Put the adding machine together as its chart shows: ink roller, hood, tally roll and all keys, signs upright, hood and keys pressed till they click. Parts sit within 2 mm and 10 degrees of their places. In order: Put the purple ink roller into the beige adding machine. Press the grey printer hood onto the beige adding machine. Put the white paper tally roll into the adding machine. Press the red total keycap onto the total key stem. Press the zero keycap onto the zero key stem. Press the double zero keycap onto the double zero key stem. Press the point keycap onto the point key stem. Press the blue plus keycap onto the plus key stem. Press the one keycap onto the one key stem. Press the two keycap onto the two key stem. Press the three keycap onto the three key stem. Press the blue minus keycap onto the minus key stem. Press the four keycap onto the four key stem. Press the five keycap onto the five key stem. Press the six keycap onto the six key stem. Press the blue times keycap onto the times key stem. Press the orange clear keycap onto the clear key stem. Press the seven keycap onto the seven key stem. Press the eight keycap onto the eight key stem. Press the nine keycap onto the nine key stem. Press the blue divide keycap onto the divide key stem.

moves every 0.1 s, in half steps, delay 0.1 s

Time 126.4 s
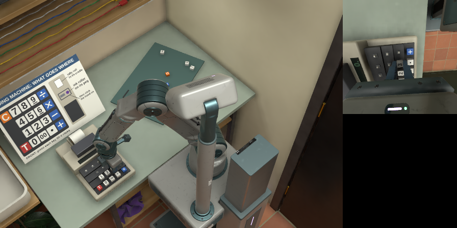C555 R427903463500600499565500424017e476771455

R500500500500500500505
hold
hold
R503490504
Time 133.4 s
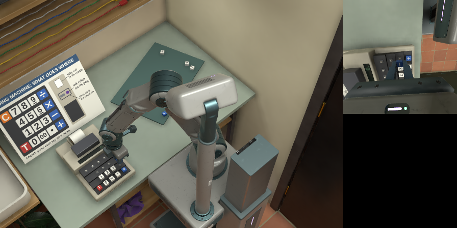C555 R433895469500600500565500424017e486766459

R498524500
R498528500
R500524500
R502520500
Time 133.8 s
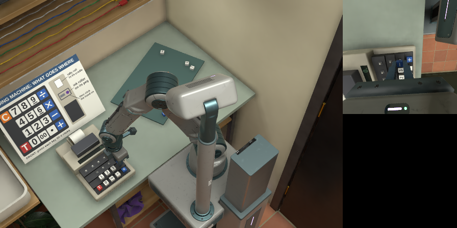C555 R433900469500600500565500424017e481768459

R500516498
R500514500
R500514500
R500514500
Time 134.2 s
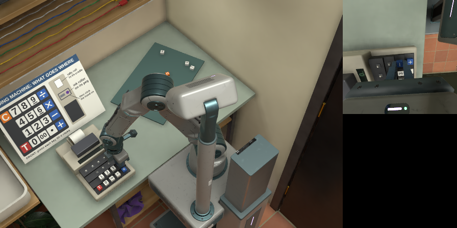C555 R433903468500600500565500424017e479769459

R500518500
hold
R500514500
R500508500
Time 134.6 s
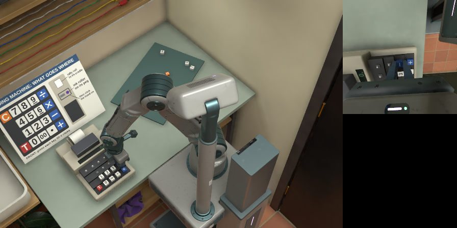C555 R433903468500600500565500424017e478769459

R500500500
R500498500
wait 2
R500498500500500500510
R500498500500500500505
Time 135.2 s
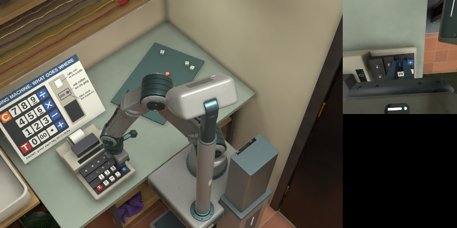C555 R433903468500600500565500424017e479769459

hold
hold
R503484504
R506458511500498500500
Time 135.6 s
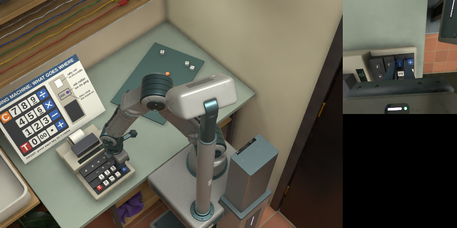C555 R433902469500600500565500424022e480769459

R520448537500494500500
R537456576500488500500
R552478606500482500506
R558500617500480500500
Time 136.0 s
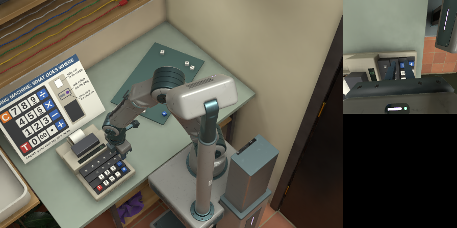C555 R438893480500600500569500428022e491764466

R560514619500476500500
R558520619500474500500e492506544
R558520619502474500500
R558518619502472500500
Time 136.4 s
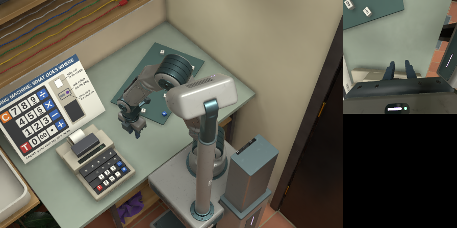C555 R451896505500600499581500441028e490765476

R560518619502470500500
R561520621502472500500
R558518619502474500500
R558518619502474500500
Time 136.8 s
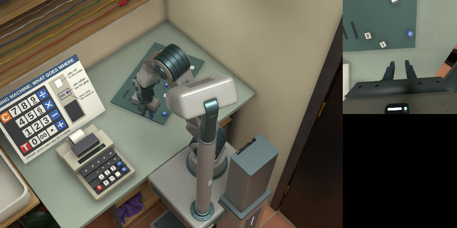C555 R463900531500600500591500459028e490768492

R558520617500476500500e501528577
R557522613500482500500
R547524595502486500500
R534526567502492500500
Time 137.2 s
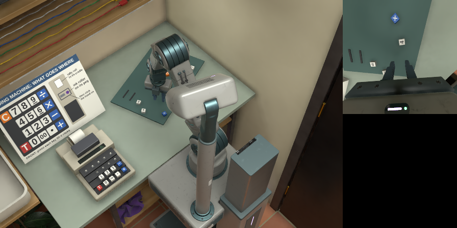C555 R475904555500600499596500474028e491775508

R520520537
hold
R500502502
hold
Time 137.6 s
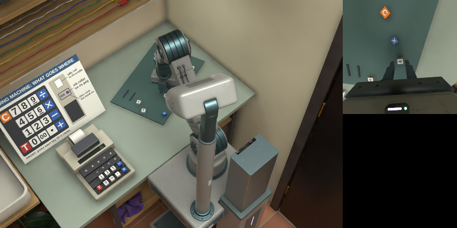C555 R479908562500600500597500476028e491777513

hold
hold
hold
R500510500500498500500
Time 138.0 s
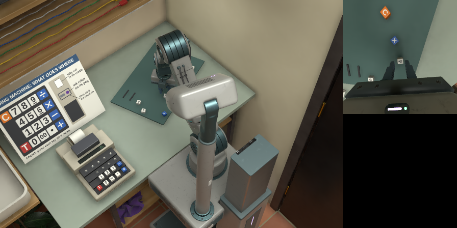C555 R479908562500600500597500476028e491777513

R500522500
R502526498e502512520
R502520498e505508517
R500512500e504506511
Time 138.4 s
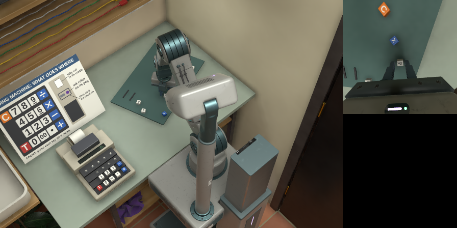C555 R479912562500600500597500477028e491779516

hold
hold
R502500500500500500480
hold
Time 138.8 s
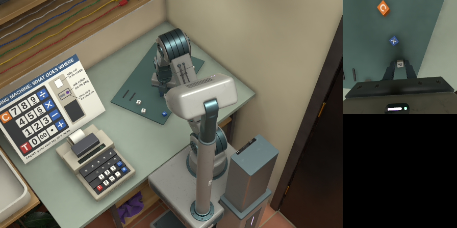C555 R479913562500600500597500477017e491780517

R500500500
hold
hold
hold
R491478485
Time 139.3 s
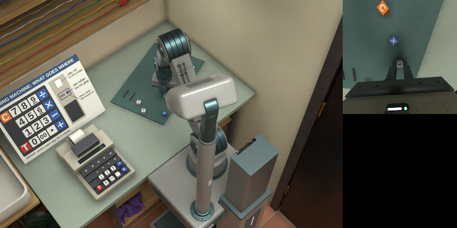C555 R479913562500600500597500477017e491780517

R477458468
R457456435500506500500
R437470408500512500500
R426480394500520498500
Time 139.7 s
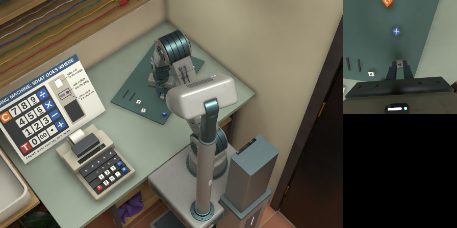C555 R472906552500600500597500474017e490773504

R425484388500526500500
R425484388498532500500e474482421
R425478390498536500500e478484421
R425472390498536500500e488484421
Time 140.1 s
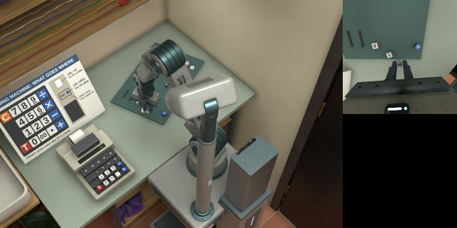C555 R456902529500600500589500455017e485769487

R425468390500536500500
R425468390498536500500
R424470393498534500500
R426474392498528500500
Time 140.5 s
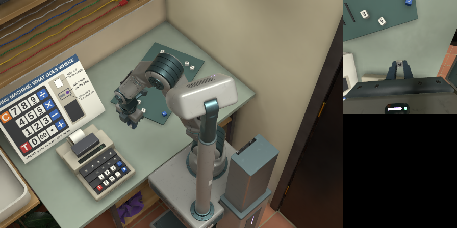C555 R440895505500600500574500433017e484767472

R427480388500522500500
R427486386
R425490388498504500500e474512450
R428496392
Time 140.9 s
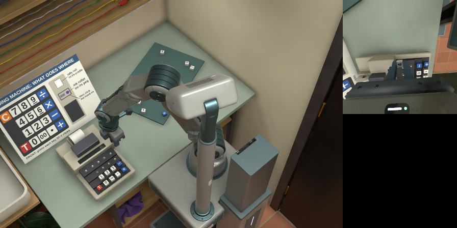C555 R426891484500600501565500424017e482767465

R435500397
R450510420
R467516447
R483512477
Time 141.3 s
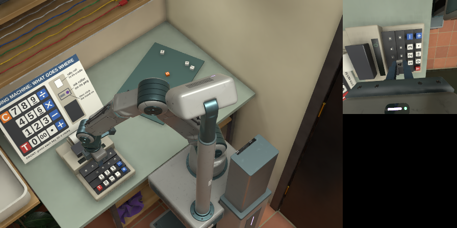C555 R412892462501600500565500424017e474772454

hold
hold
hold
R500500500
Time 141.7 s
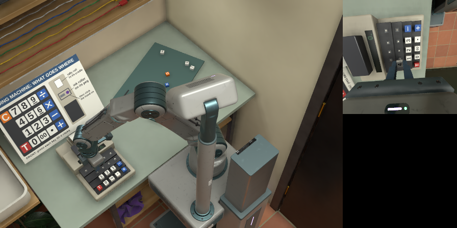C555 R411893460500600500565500424017e473773454

hold
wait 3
R500512500
R500524500500502500500
R500528500
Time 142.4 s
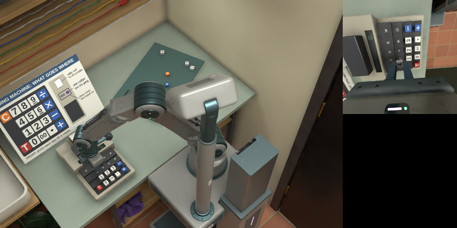C555 R411895460500600500565500424017e472774454

R500524500
R502518500
R500516500
R500516500
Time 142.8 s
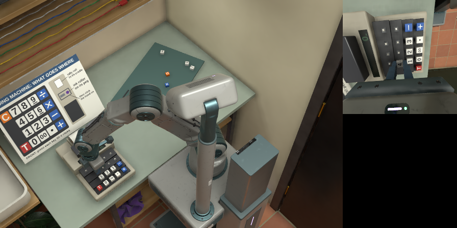C555 R411900460500600500564500423017e469776453

R500516500
R500514500
R500518500
hold
